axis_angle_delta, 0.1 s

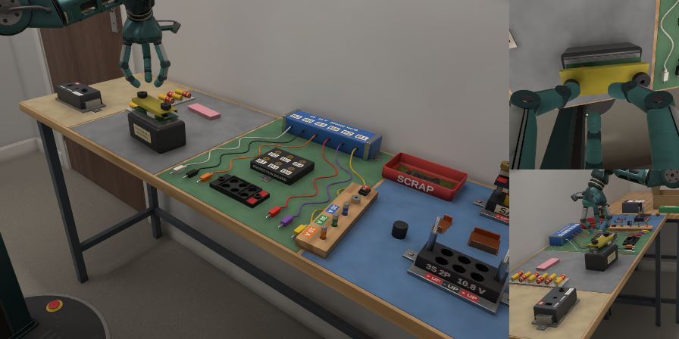R 167 455 962, 4 -4 -100, 66 -75 6, 39, tips 0 -28 152, 24 14 153, -24 14 152. Base. Camera 917 -247 1272, -45 74 -49, 85 53 2

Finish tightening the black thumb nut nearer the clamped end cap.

position: -1.7 0.4 -0.1; rotation: 0.00 0.05 1.00 9.5; gripper: 4.0; thumb: 0.0 0.0 0.0; index: 0.0 0.0 0.0; middle: 0.0 0.0 0.0
base: 0.0 0.0 0.0
